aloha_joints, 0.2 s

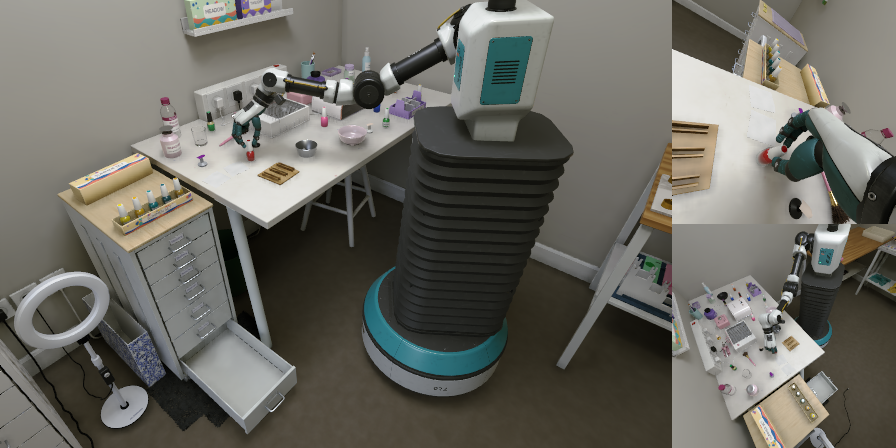R joints 56 0 48 20 -65 -33, 708 -167 812, 4 2 -100, 86 50 5, 22, tips 15 29 125, 24 66 125, 6 65 126, -10 40 66, -21 39 60. Torso joints 299. Base. Camera 332 1071 1456, 5 -78 -62, -100 -7 1
[0.970, -0.008, 0.839, 0.353, -1.134, -0.575, 0.22, 0.015, 0.029, 0.125, 0.024, 0.066, 0.125, 0.006, 0.065, 0.126, -0.010, 0.040, 0.066, -0.021, 0.039, 0.060, 0.299, 0.000, 0.000, 0.000]

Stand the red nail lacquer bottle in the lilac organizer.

[0.970, -0.008, 0.839, 0.353, -1.135, -0.575, 0.12, 0.015, 0.034, 0.125, 0.024, 0.061, 0.125, 0.006, 0.059, 0.125, -0.010, 0.040, 0.066, -0.021, 0.039, 0.060, 0.299, 0.000, 0.000, 0.000]
